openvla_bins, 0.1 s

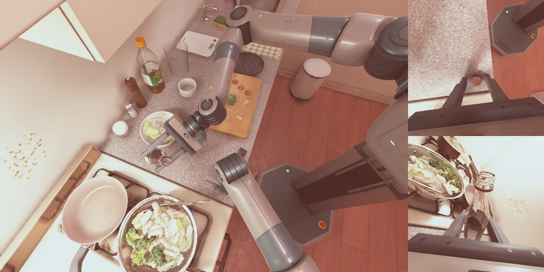R -172 85 599, -77 62 16, -64 -70 -33, 56. L 78 205 710, 2 45 89, 92 33 -19, 56. Camera 737, -2 -45 -89

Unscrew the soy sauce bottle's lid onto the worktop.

119 133 123 138 124 132 91 131 124 121 128 127 129 112
